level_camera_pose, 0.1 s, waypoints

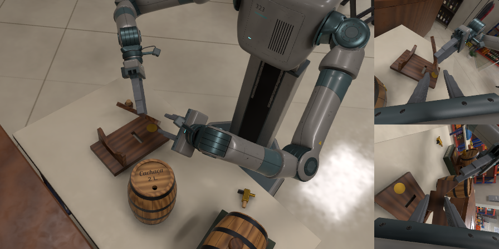R -74 943 803, 22 56 -80, -12 -80 -59, 44. L 9 899 714, -49 58 65, 35 -55 75, 42. Base. Camera 1101, 7 78 62, 100 -8 0
R481736451522556420488420441044 L502725428451558565535445575042 B500500500

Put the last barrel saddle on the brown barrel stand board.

R483736450525555420495418443034 L502725428451557566535444575040
